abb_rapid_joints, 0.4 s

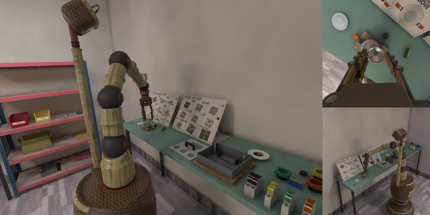R joints -43 5 25 89 -1 53 4, 465 396 103, 10 7 -99, 63 -78 1, 52. Torso joints 43. Base. Camera -177 -697 484, 57 79 -23, 80 -60 -7
MoveAbsJ [-42.7,5.3,24.9,89.4,-1.2,53.0,4.5], vmax, fine, tool0;
g_MoveTo 52.1;
Set_torso [43.1];
Set_base [0.0,0.0,0.0];

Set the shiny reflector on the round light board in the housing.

MoveAbsJ [-44.0,12.8,23.1,83.0,0.0,60.6,4.9], vmax, fine, tool0;
g_MoveTo 49.6;
Set_base [-0.1,0.1,0.0];
